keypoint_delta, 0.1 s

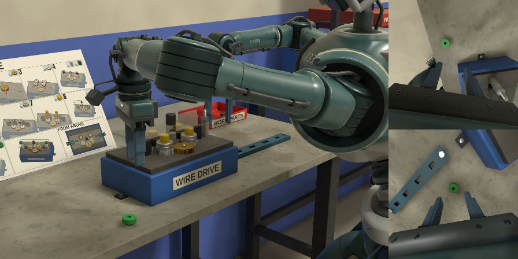R 68 427 1489, -1 100 -1, -96 -1 -29, 46. L -118 381 1062, 0 100 -1, -38 1 93, 46. Base. Camera 514, 0 29 96, 100 0 0

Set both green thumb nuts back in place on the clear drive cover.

R500500500 L491535469490501494510500505 B500500500
